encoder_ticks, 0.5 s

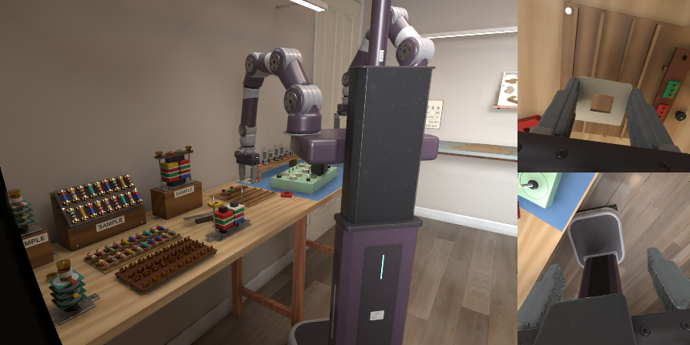R joints -17 -5 37 112 0 36 17, 335 -102 303, 0 0 -100, 0 -100 0, 94. L joints 26 36 41 91 1 10 -73, 369 341 95, 1 0 -100, 72 70 1, 53. Torso joints 829. Base. Camera -1015 508 498, 95 -15 -26, -15 -99 0
1849,1995,2468,3322,2049,2457,2246,94,2347,2462,2520,3089,2061,2163,1217,53,829,0,0,2048

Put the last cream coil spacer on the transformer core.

1849,1995,2468,3321,2048,2456,2247,94,2563,2317,2555,3281,2037,2085,1025,43,829,0,0,2048
